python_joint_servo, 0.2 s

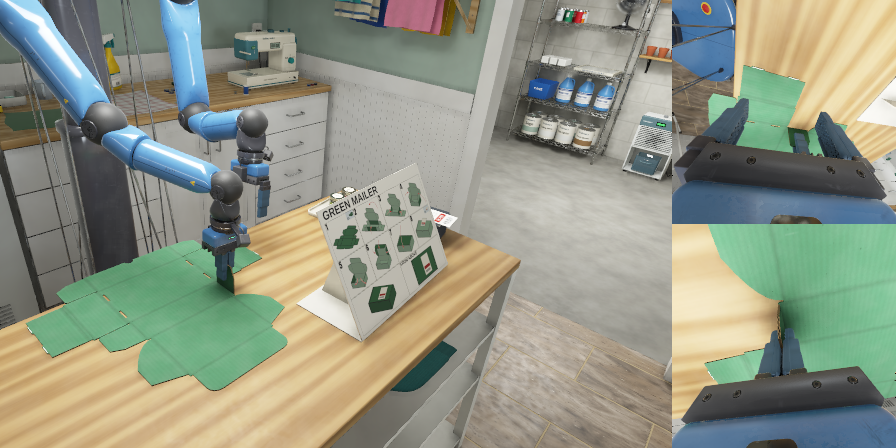R joints -24 33 47 -3 -81 -156, 569 -12 44, 0 -6 -100, 1 -100 6, 6. L joints -6 3 106 9 -102 -74, 472 137 134, 11 -17 -98, 99 13 9, 94. Torso joints 818. Base. Camera 1361 -560 711, -56 67 -48, 74 67 8
right.servo_j([-0.419, 0.575, 0.823, -0.058, -1.422, -2.727])
right.gripper.move(0.006)
left.servo_j([-0.111, 0.058, 1.852, 0.162, -1.778, -1.288])
left.gripper.move(0.094)
torso.move(0.818)
base.move(0.000, 0.000, 0.000)

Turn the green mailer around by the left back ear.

right.servo_j([-0.418, 0.576, 0.821, -0.057, -1.421, -2.728])
right.gripper.move(0.026)
left.servo_j([-0.111, 0.058, 1.851, 0.162, -1.778, -1.288])
